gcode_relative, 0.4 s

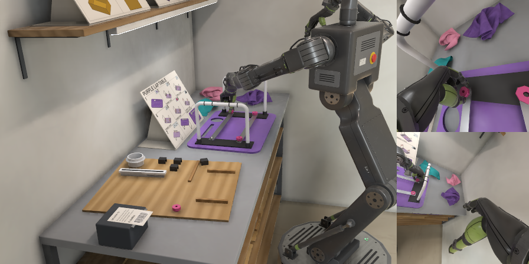R 352 -346 410, -1 0 -100, 100 -1 -1, 96, tips 15 -12 123, 21 106 124, 4 106 125, -13 107 122, -28 104 102. L 643 -14 43, -1 0 -100, -84 55 0, 6, tips 2 -31 125, 27 -59 125, 7 -45 70, -10 -42 62, -21 -41 56. Base. Camera -748 1549 742, 68 -64 -36, -70 -71 -5

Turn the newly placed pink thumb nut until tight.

T1 G91 G1 X0.4 Y-0.1 Z-0.2
T2 G91 G1 X0.0 Y0.0 Z0.0 A0.0 B0.0 C0.0 S10.2
T2 M100 (thumb) -8.2 18.7 3.2
T2 M100 (index) 6.8 -17.5 4.5
